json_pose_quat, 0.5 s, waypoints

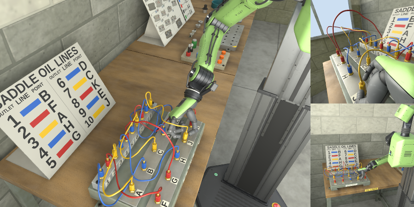R 340 -264 80, 38 48 -79, 78 -63 0, 14, tips 17 26 107, 18 68 108, 6 43 74, -10 40 67. Base. Camera 859 -60 706, -64 -41 -65, -55 83 3
{"arm": {"position": [0.340, -0.264, 0.080], "rotation": [0.142, -0.852, -0.409, -0.294], "gripper": 0.014, "thumb": [0.017, 0.026, 0.107], "index": [0.018, 0.068, 0.108], "middle": [0.006, 0.043, 0.074], "ring": [-0.010, 0.040, 0.067]}, "base": [0.000, 0.000, 0.000]}

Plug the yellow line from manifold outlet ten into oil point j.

{"arm": {"position": [0.341, -0.261, 0.079], "rotation": [0.141, -0.852, -0.409, -0.294], "gripper": 0.007, "thumb": [0.017, 0.031, 0.107], "index": [0.018, 0.063, 0.108], "middle": [0.006, 0.043, 0.075]}}
